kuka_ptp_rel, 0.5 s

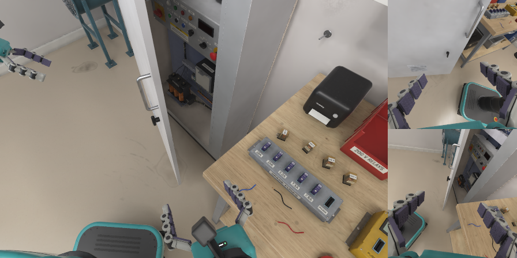R joints 90 12 151 54 110 74, 227 -422 1124, 76 34 -55, 43 -90 4, 116. L joints 9 41 136 49 92 116, 607 78 1064, 9 -75 -66, -84 -41 36, 116. Torso joints 258. Camera 112 -430 1577, 51 5 -86, 7 -100 -1

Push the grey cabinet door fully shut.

L: PTP_REL {A1 -0.03, A2 -0.01, A3 0.07, A4 0.00, A5 -0.02, A6 0.02}
SET_torso({t1 -44.6})
